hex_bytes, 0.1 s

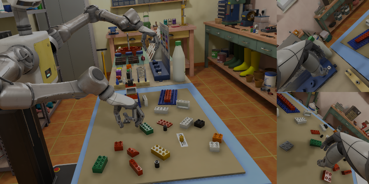R -80 450 791, 1 100 1, 100 -1 3, 44, tips 14 21 134, 25 81 135, 7 81 135, -11 44 71. L 50 292 1444, 0 100 0, -99 0 17, 44, tips 14 -21 134, 26 -81 135, 7 -81 135, -11 -44 71. Base. Camera 520, -4 37 93, 100 9 0

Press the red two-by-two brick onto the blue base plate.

70976B7FB80F7F67D99458008008008008008008008008008008008008058007FE80080080093A800800800800800800800800800800800800800800800
